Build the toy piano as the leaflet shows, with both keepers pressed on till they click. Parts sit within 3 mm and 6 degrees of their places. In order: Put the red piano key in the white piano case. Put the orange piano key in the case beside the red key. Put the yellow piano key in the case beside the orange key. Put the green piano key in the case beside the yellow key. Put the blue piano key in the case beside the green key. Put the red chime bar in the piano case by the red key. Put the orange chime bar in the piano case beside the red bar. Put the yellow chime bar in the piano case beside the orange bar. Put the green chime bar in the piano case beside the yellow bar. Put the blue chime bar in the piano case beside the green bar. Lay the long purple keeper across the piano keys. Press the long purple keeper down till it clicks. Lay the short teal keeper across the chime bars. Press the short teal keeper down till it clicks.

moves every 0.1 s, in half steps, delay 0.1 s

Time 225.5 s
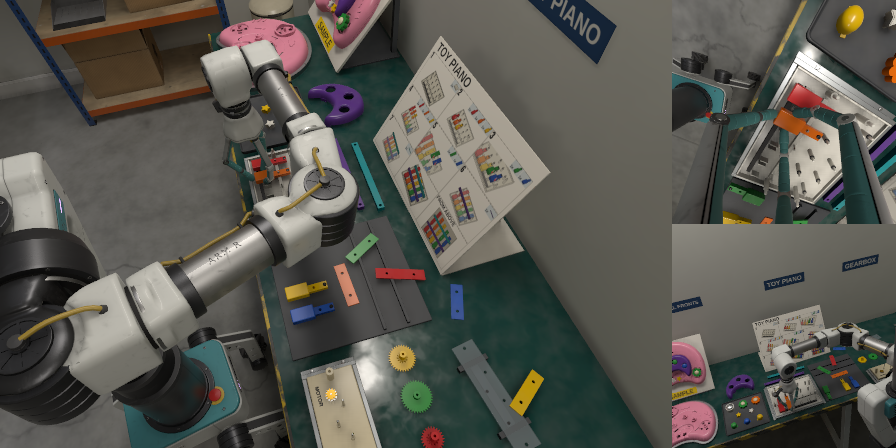C555 R443692425503600502596497527028t500482699i518511699m482511700e487623347

Rt500501500i495499499m505499499
R497500499t500499500i499500500m500499500
Ri501501500m499500500
Rt500498500i501501500m499501500
Rt500498500i502501500m498502500
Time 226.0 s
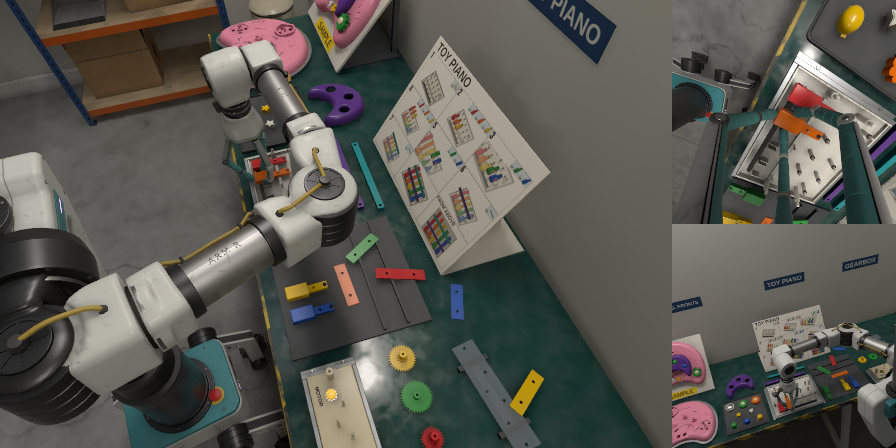C555 R443692425503600502596497527030t500481699i519512699m480511700e487623347

Rt500497500i503502500m498502500
hold
Ri504503500m499500500
hold
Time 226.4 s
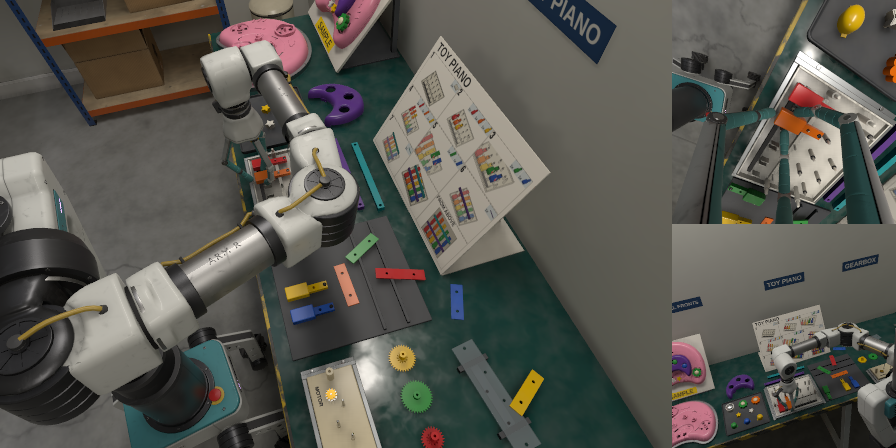C555 R443692425503600502596497527034t500478699i520513699m479513700e487623347

hold
R497488499i504502501
R499470498
R505458478t500495500i507503501m496501500
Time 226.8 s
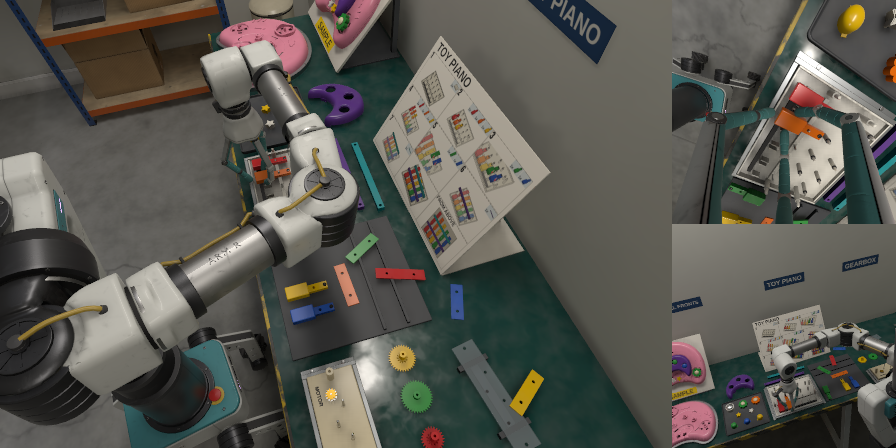C555 R443691425503600502596497527036t500478699i522514699m479513700e487622347

R516458441i506502501m497502500
R531468399498500501500t500496500i501499500m498501500
R545482363i497498500
R551494343
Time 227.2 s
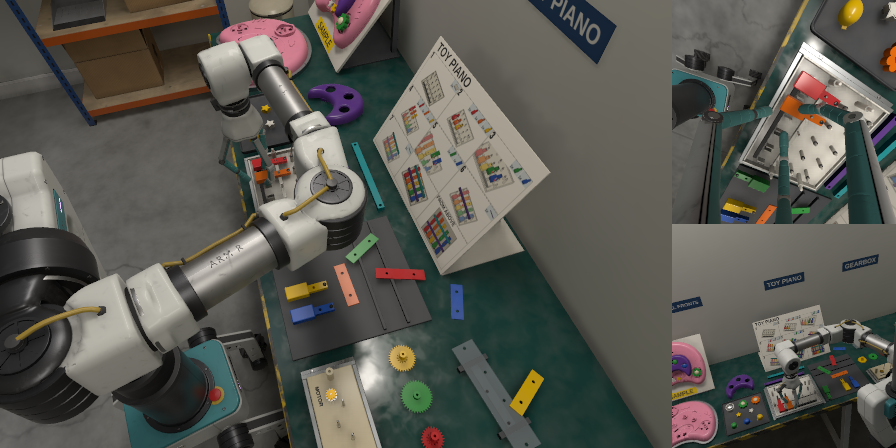C555 R446686416503600502596497527045t500473699i527515700m476514700e494620337

R553500333496500502500
R553504328
R553504328496500502500
R553504328496500502500
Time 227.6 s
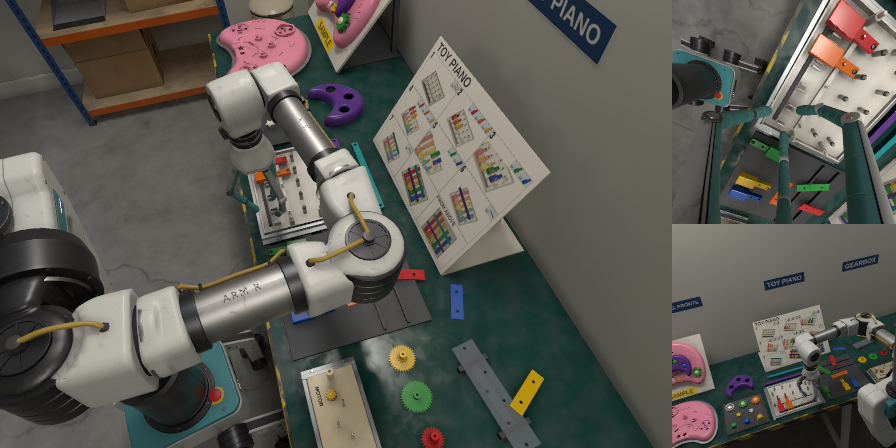C555 R454686391502600502596498527043t500472699i524514700m476514700e504621313

R551502329
R549502334496500502500
R546504345496500502500
R540508370
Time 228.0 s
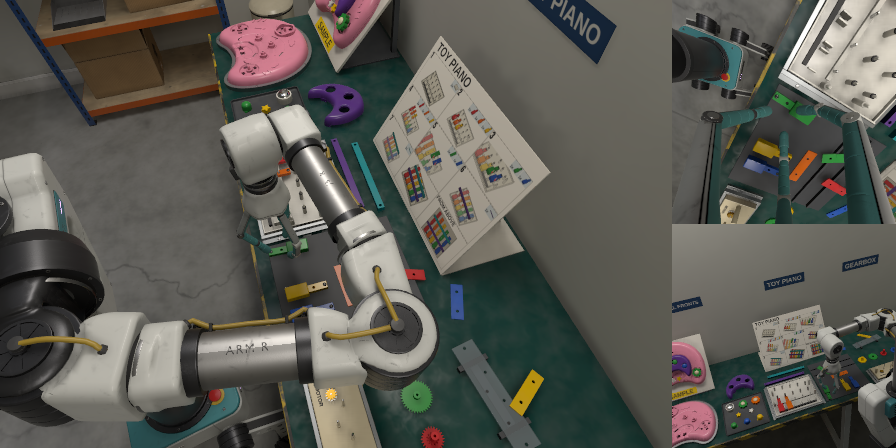C555 R462686368501600501596499527043t500472699i524514700m476514700e507622292

R529514402
R517514439
R507510468
hold
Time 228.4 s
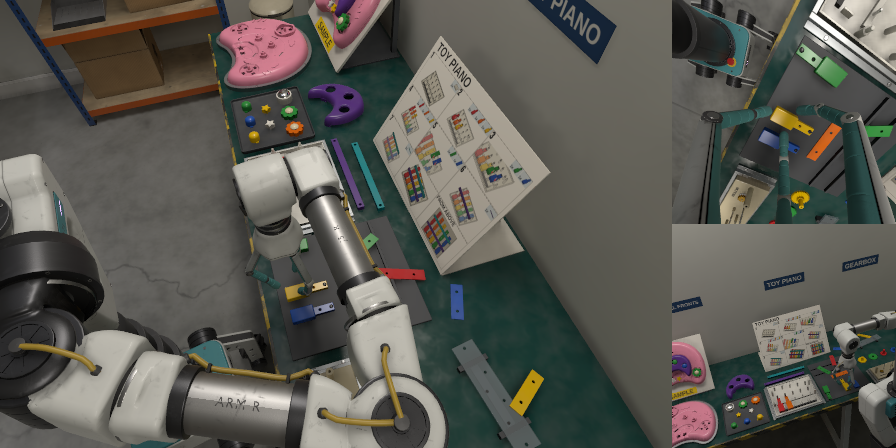C555 R467688349500600501596499527043t500472699i524514700m476514700e506623270

hold
hold
R498498501498500501500
hold
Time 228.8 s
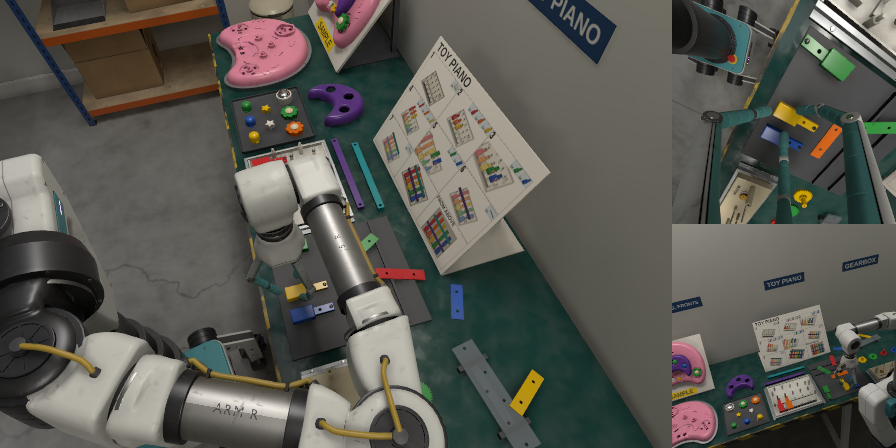C555 R468689348500600500596500527043t500472699i524514700m476514700e506623269

hold
hold
R497512504
R497526504
R497534504
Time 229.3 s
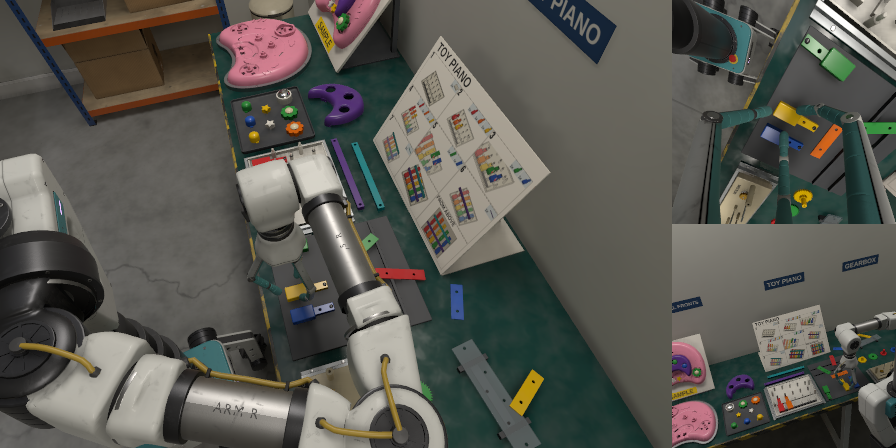C555 R468690348500600499596500527043t500472699i524514700m476514700e506624270

R497534504502500499500
hold
R496512502
hold
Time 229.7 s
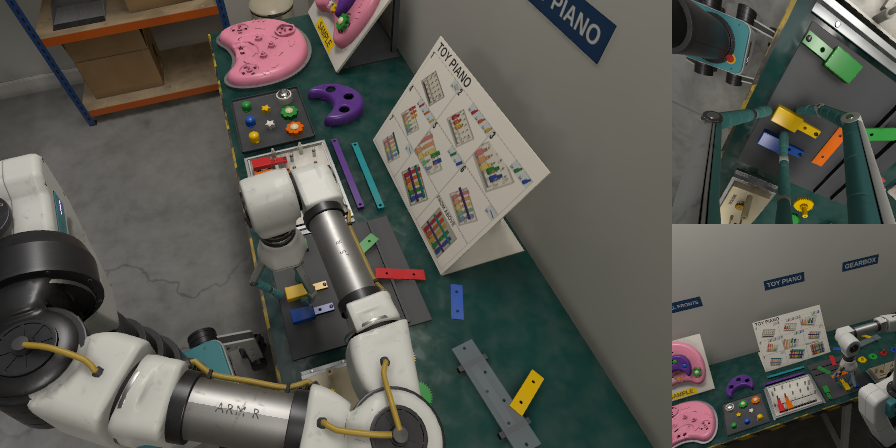C555 R468695349500600500596500527043t500472699i524514700m476514700e505626269

Rt500502500i497498500m503499500
Rt500505500i495497500m505497500
Ri495497500
Rt500504500i495497500m505497500
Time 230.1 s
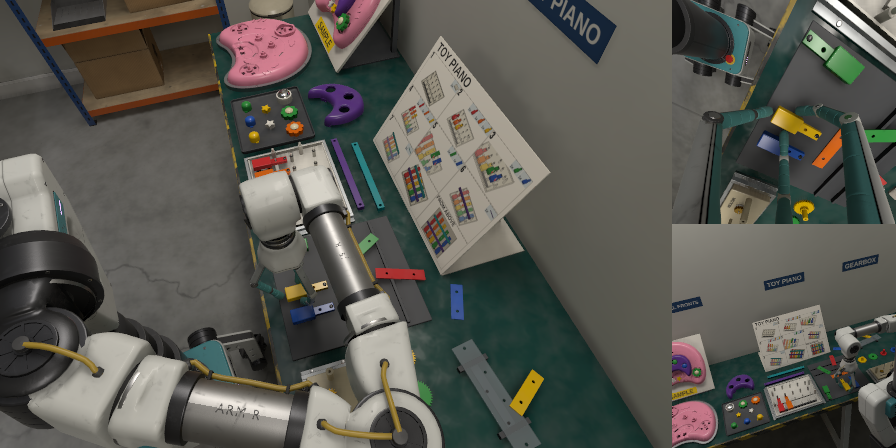C555 R468695349500600500596500527035t500476699i521512700m479512700e505626269

Rt500504500i496498500m504498500
Rt500501500i497498499m503499499
Rt500505498i492495497m508496497
hold
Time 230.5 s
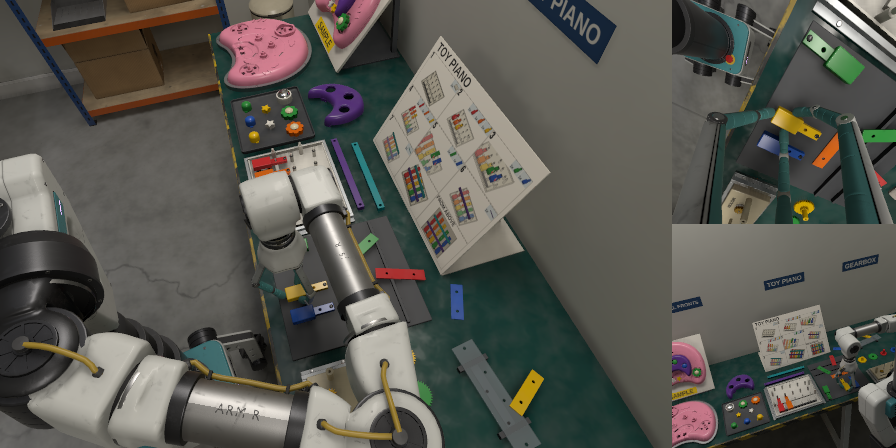C555 R468695349500600500596500527031t500478699i519510700m481511700e505626269

Ri492496497
hold
Rm507496498
Ri492497498
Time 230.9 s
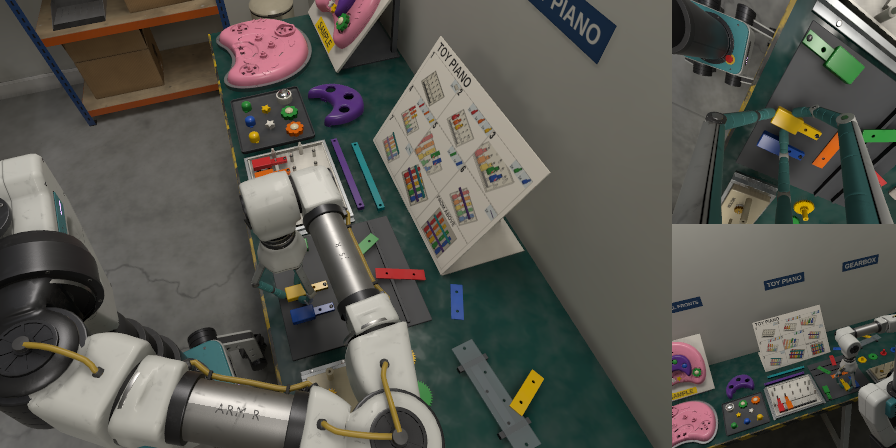C555 R468695349500600500596500527030t500478699i518510699m481510699e505626269

hold
hold
R498482501
R497464504
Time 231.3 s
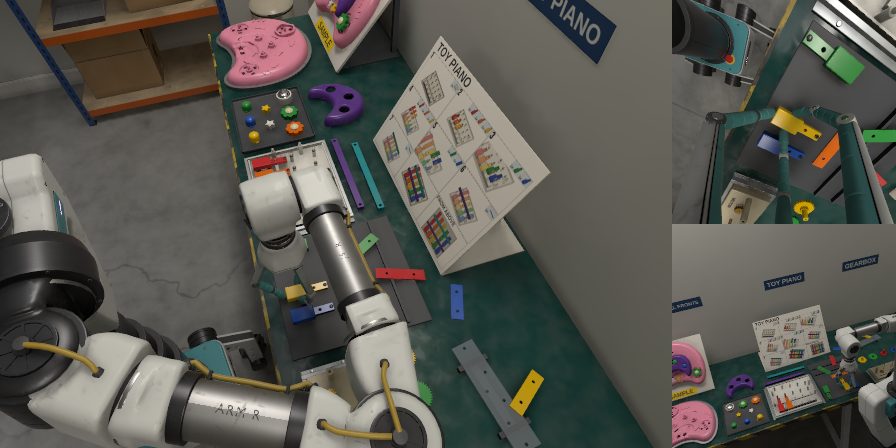C555 R468695349500600500596500527030t500478699i518510699m481510699e505626269

R492438520
R483424544e512458552
R472434584
R460456621
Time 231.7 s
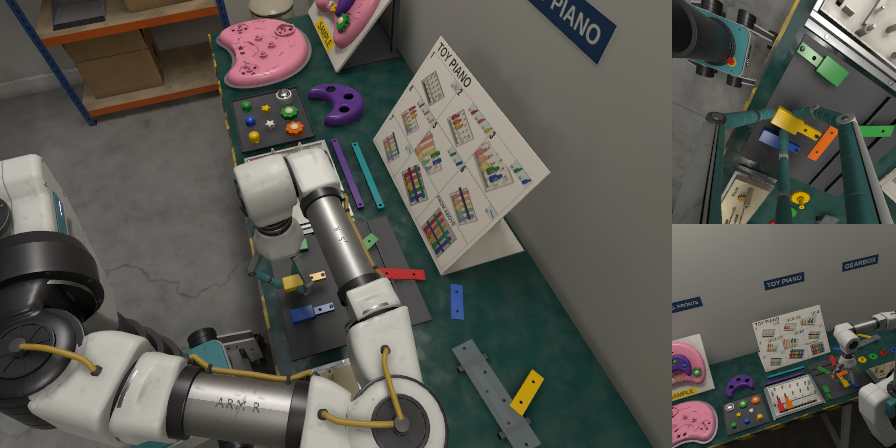C555 R466685354500600500596500527030t500478699i518510699m481510699e507621276

R451478648
R446490661
R443496665
R444498665
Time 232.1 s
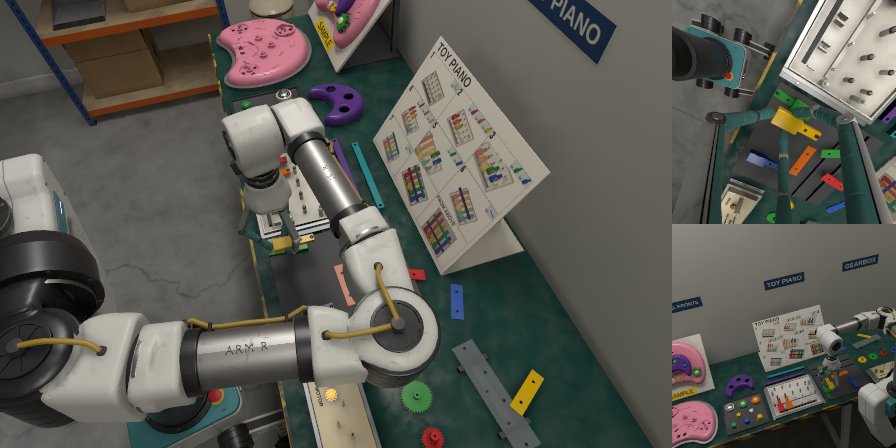C555 R459683377500600499596500527030t500478699i518510699m481510699e506620303

R444500665
R444500662
R446502652
R452508636
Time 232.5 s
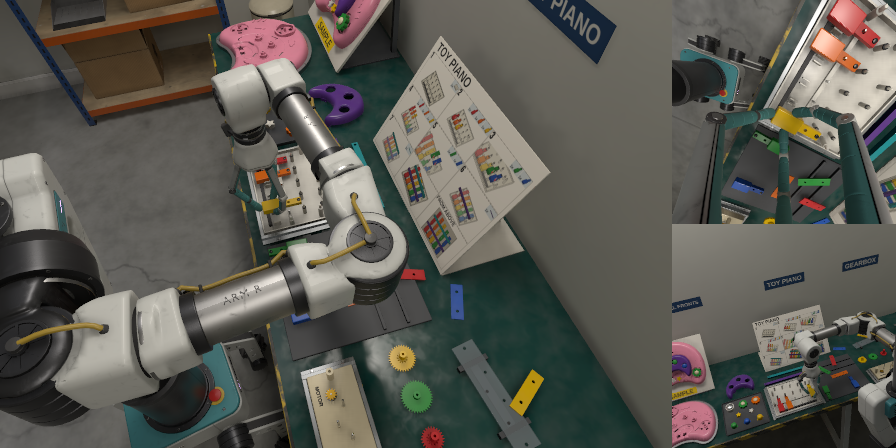C555 R451683401500600499596500527030t500478699i518510699m481510699e499619328

R462520602
R475528568502500499500
R486524536
R493514514
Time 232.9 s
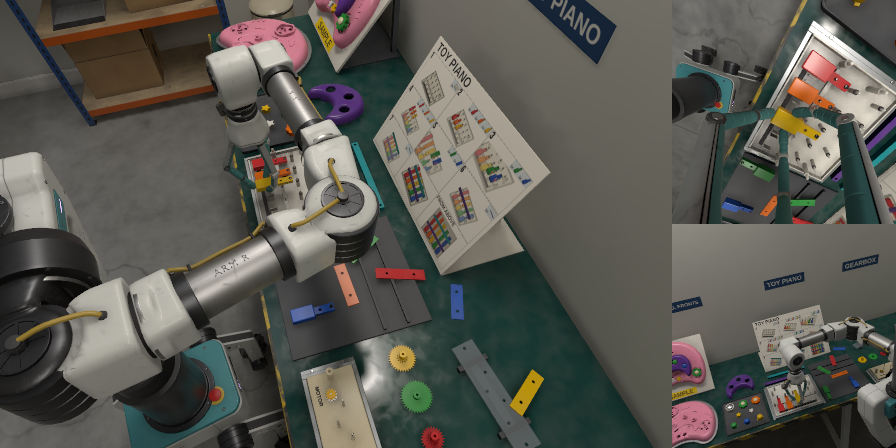C555 R447686414500600499596500527030t500478699i518510699m481510699e493620338

hold
hold
hold
R498502501502500499500m508497498
R499504503503500496500
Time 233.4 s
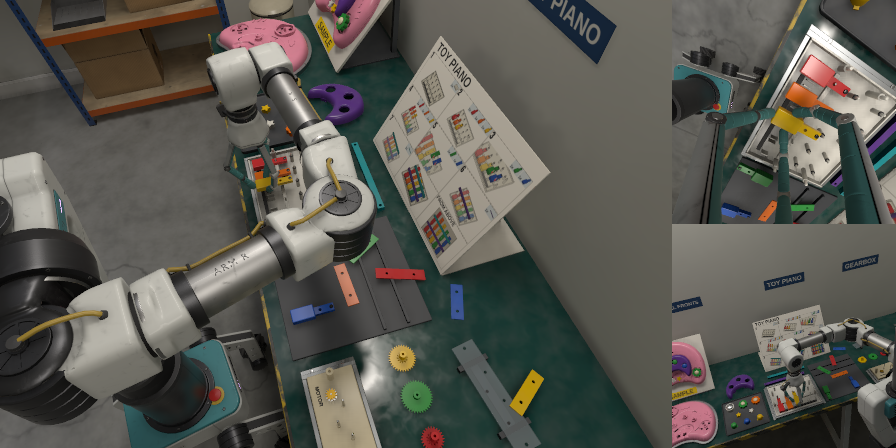C555 R447687415500600500596500527030t500478699i518510699m481510699e492621339

R499506503
R499508503
R496510502
R496516502
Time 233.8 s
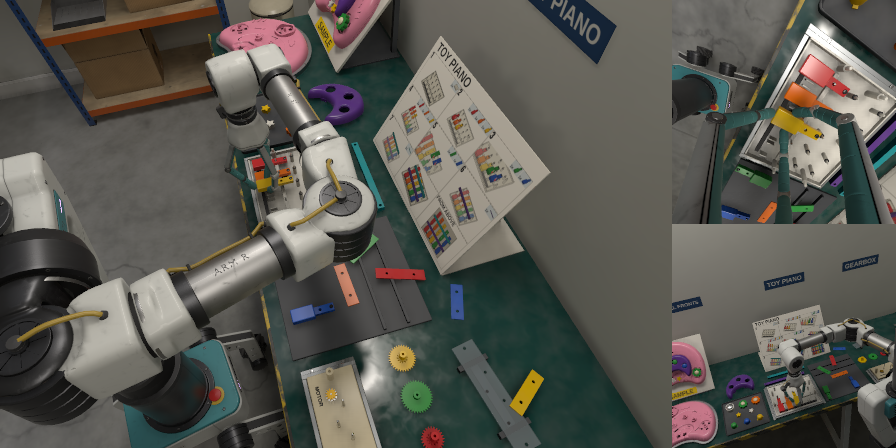C555 R447689415502600501596498527030t500479699i518510699m481511699e492621339

R496518502
R498520501
hold
hold
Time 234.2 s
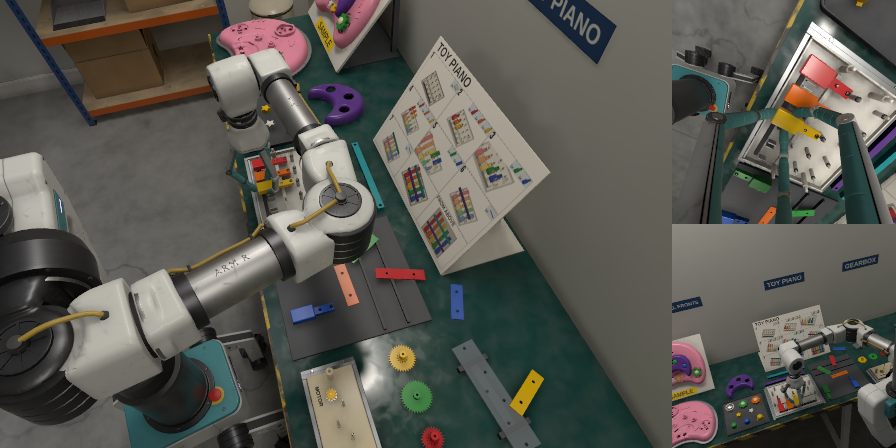C555 R447691416502600501596498527029t500479699i518510699m481510700e492622339

hold
hold
Rt500503499i495497498m506498498
Rt500501500i498499500m502499500
Rt500499500i501500500m499500500
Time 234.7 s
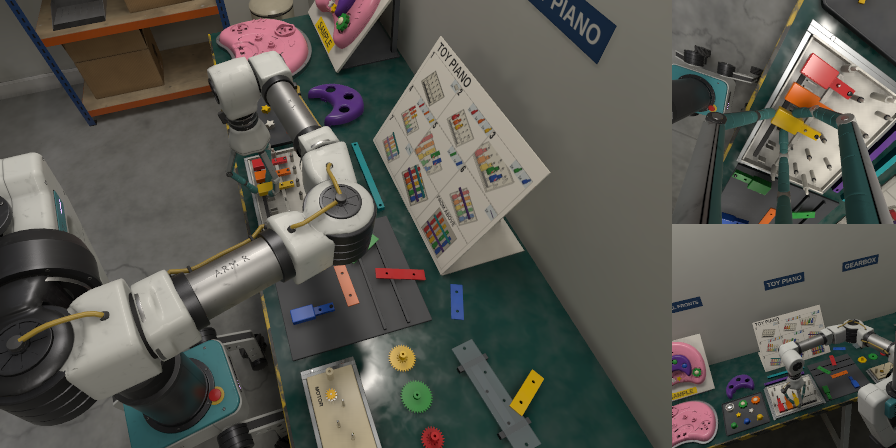C555 R447692415502600501596498527030t500478699i518510699m481510699e492623339

Rt500499500i501501500m499501500
Rt500498500i502501500m499501500
Rt500499500
R498498501
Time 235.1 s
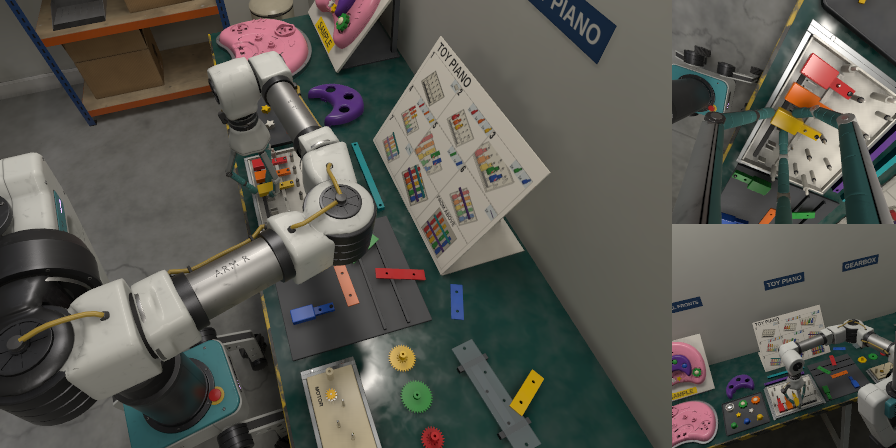C555 R447692415502600501596498527033t500476699i518511699m479511700e492623339

R498484501t500501500i503502501
R500466496500496500500t500499500i505503501m498501500
R512450474500480500500t500498500i506504501m498502500
R528444447500460500500i506503500
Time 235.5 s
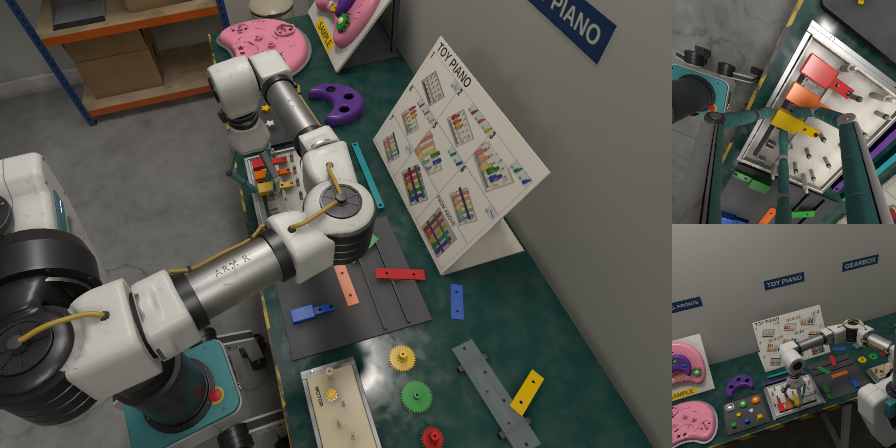C555 R447690415502600501596498528036t500476699i521513700m478512700e493621339

R551458411498436501500t500498500i503501500m498501500
R566478384498416501500i501500500m499501500
R577494365496404502500t500498501i499499500
R578502358496398502500
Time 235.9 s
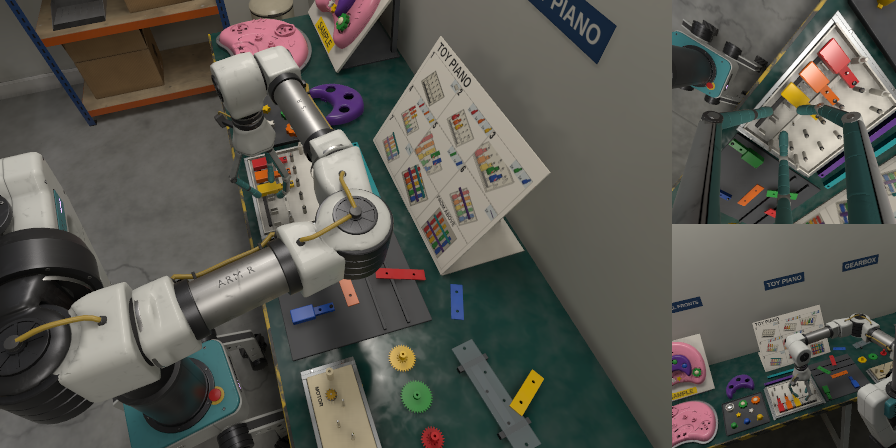C555 R455684402501600501582498557043t500473699i525514700m476514700e501619323

R575510364496402500500i499500500
R565516380497412499500
R547526413497434499500
R529530444497458499500
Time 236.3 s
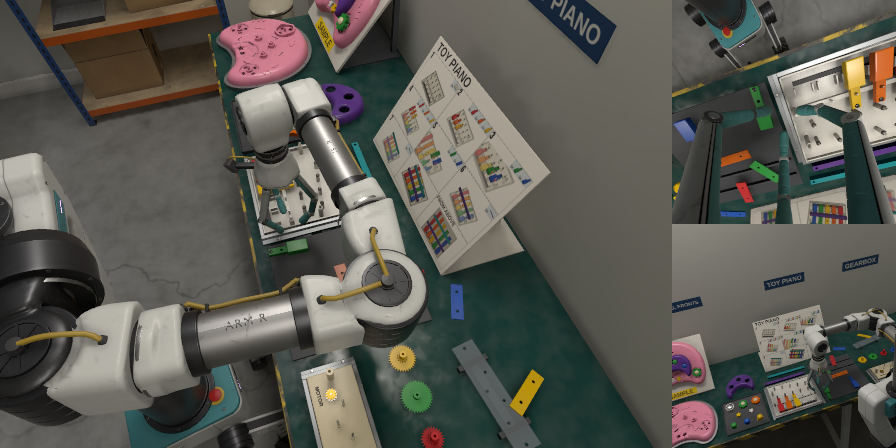C555 R466685382500600501544499590043t500472700i524514700m476514700e507620301

R513526472497478499500
R506516488497490499500
hold
R498500501
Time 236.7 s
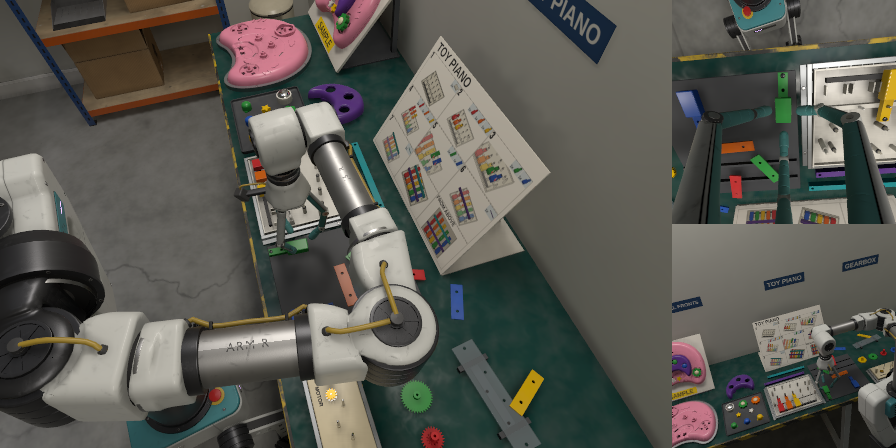C555 R469689377501600500532500595043t500472700i524514700m476514700e507621297

hold
hold
hold
hold
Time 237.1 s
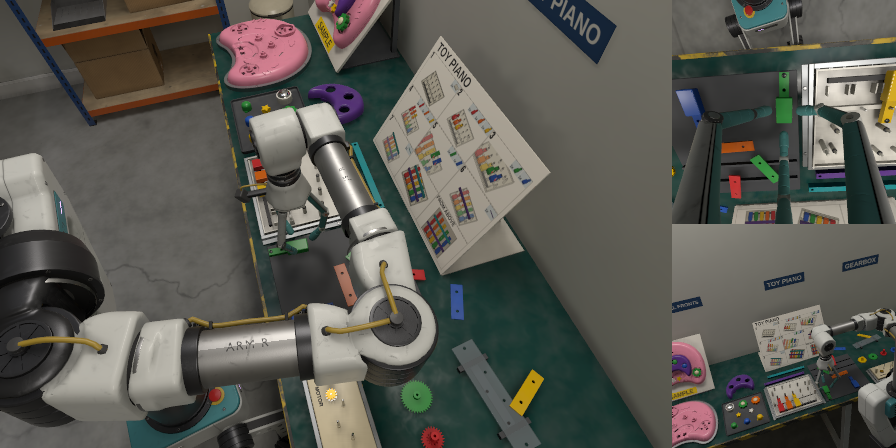C555 R469689377501600500531500595043t500472700i524514700m476514700e507621297

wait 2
R496510502
R496522502
R496530502
R498530501
R498522501
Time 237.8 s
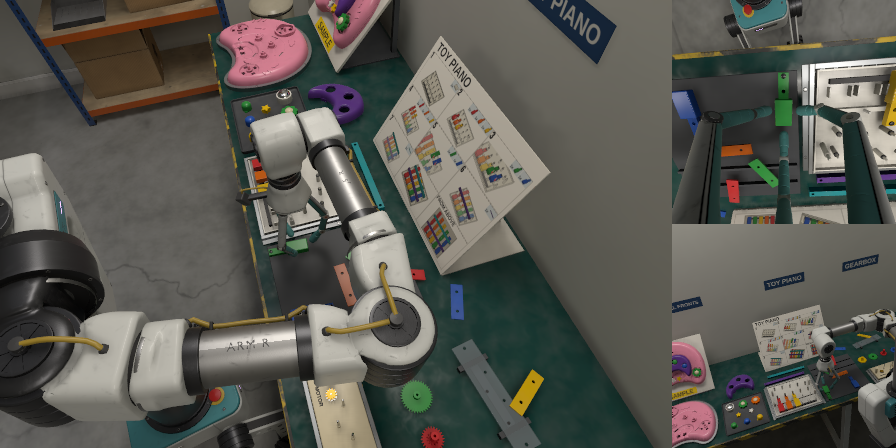C555 R469693377501600500531500595043t500472700i524514700m476514700e507623297

hold
hold
Rt500504500i497498500m503498500
Rt500506500i495497500m505497500
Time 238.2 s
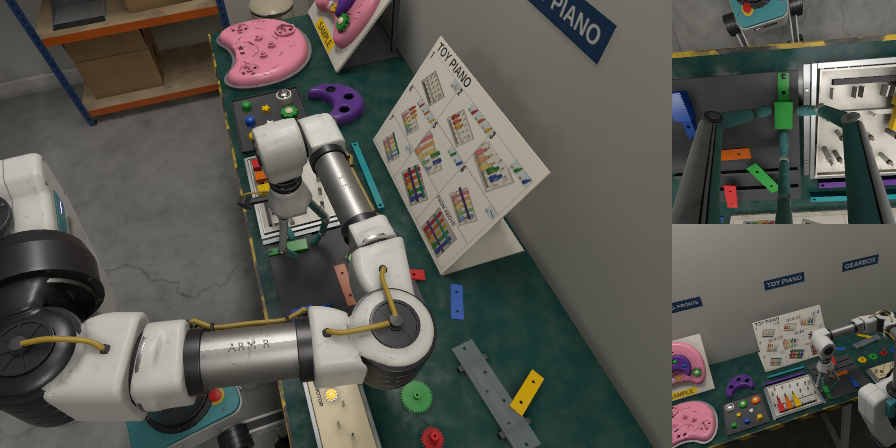C555 R469695377501600500531500595043t500472700i524514700m476514700e507624297

Rt500506500m505497500
Rt500506500i495497500m505497500
Rt500503499i497498499m503498499
Rt500505498i493496498m507496498
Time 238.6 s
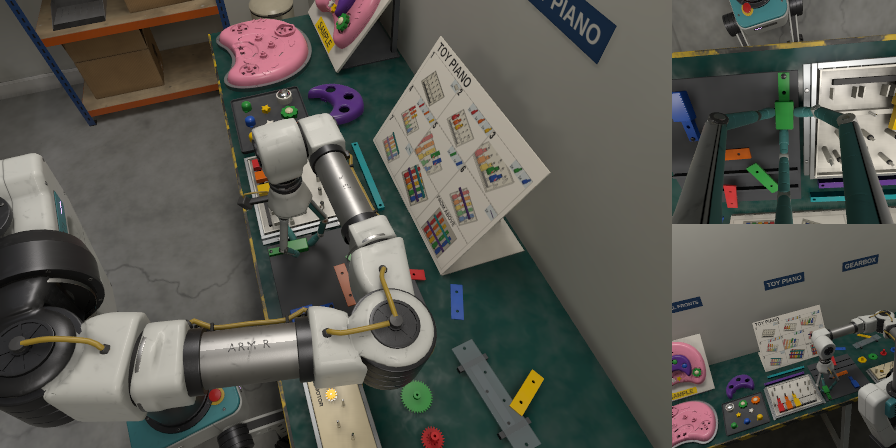C555 R469695377501600500531500595031t500479700i519512700m481511700e507624297

hold
Rm506497498
hold
Ri493495498
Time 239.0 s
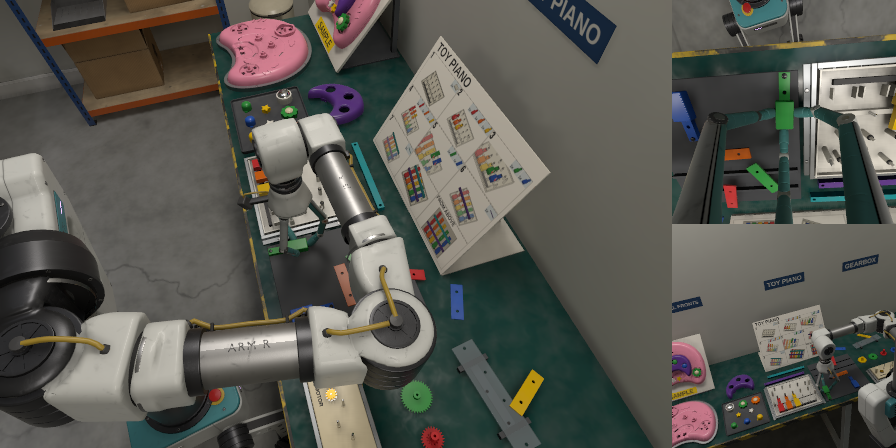C555 R469695377501600500531500595029t500479699i519512700m482510699e507624297

hold
Ri493495497
Rt500505499
R498496501m506497498
R498482501
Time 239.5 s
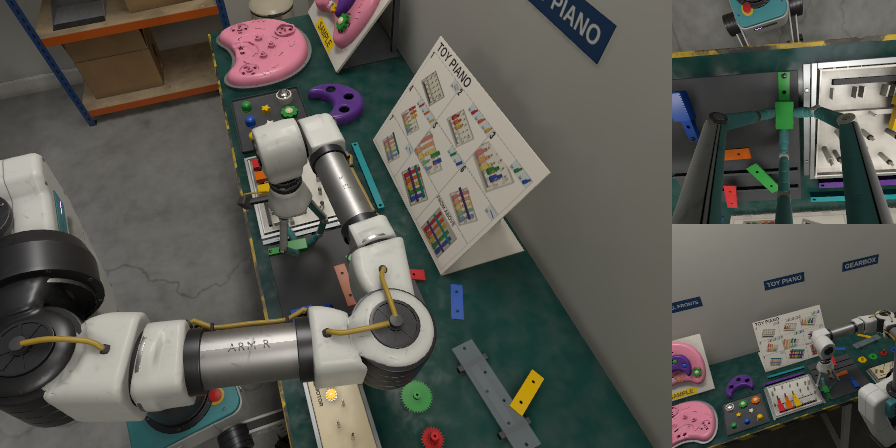C555 R469695377501600500531500595029t500479699i519511699m482510699e507624297

R496464502500502500500
R494438505500516500500
R488422512500536500500
R482434522500566500500
